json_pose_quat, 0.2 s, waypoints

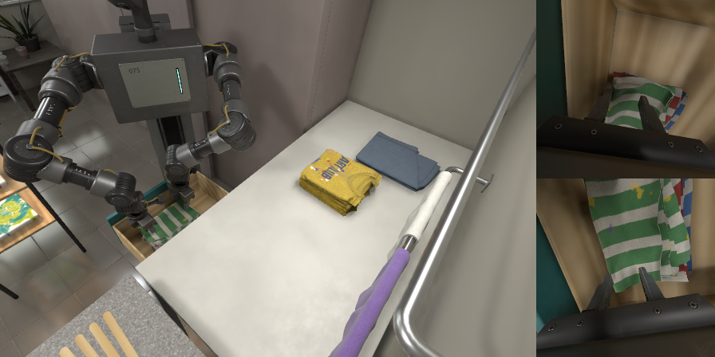R 422 -150 712, -24 5 -97, 85 50 -18, 46. L 340 -13 710, -16 -10 -98, 85 50 -18, 46. Base. Camera 1164 48 1649, -65 25 -72, 32 95 4
{"right": {"position": [0.422, -0.150, 0.712], "rotation": [0.115, -0.499, -0.858, 0.039], "gripper": 0.046}, "left": {"position": [0.340, -0.013, 0.710], "rotation": [0.045, -0.494, -0.865, 0.081], "gripper": 0.046}, "base": [0.000, 0.000, 0.000]}

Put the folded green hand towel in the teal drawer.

{"right": {"position": [0.418, -0.153, 0.712], "rotation": [0.123, -0.500, -0.855, 0.058]}, "left": {"position": [0.337, -0.016, 0.710], "rotation": [0.055, -0.493, -0.863, 0.100]}, "base": [-0.001, 0.000, 0.001]}
